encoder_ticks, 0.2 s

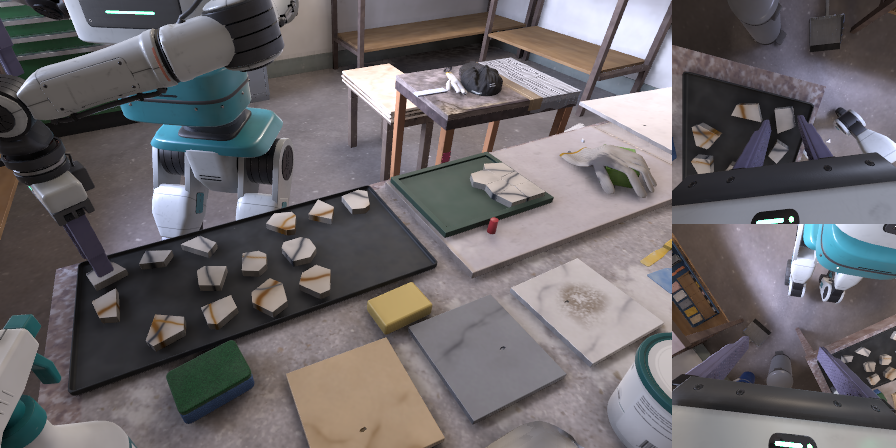R joints 132 49 -98 120 -54 97 -109, 321 -189 291, 0 0 -100, 0 100 0, 128. L joints 94 16 -103 82 -84 79 33, 492 52 54, -1 1 -100, -53 -85 0, 50. Torso joints 306. Camera 870 540 508, -75 -17 -64, -21 98 -2
3554,2611,935,3419,1434,3157,813,128,3115,2233,872,2986,1089,2945,2427,50,306

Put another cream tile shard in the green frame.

3554,2611,935,3418,1434,3157,813,128,3111,2224,872,2973,1084,2939,2424,50,306
